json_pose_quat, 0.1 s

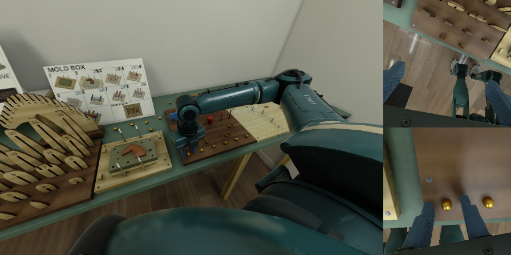R 362 -191 19, 0 -1 -100, -2 -100 1, 36. L 438 325 298, 0 0 -100, 0 -100 0, 110. Base. Head -31 43. Camera 100 -43 433, 62 -38 -68, -52 -85 0
{"right": {"position": [0.362, -0.191, 0.019], "rotation": [0.005, 1.000, -0.010, 0.000], "gripper": 0.036}, "left": {"position": [0.438, 0.325, 0.298], "rotation": [0.000, -1.000, 0.000, 0.000], "gripper": 0.110}, "base": [0.000, 0.000, 0.000], "head": [-0.549, 0.750]}

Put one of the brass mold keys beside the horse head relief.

{"right": {"position": [0.361, -0.190, 0.014], "rotation": [0.005, 1.000, -0.010, 0.001]}, "head": [-0.548, 0.750]}
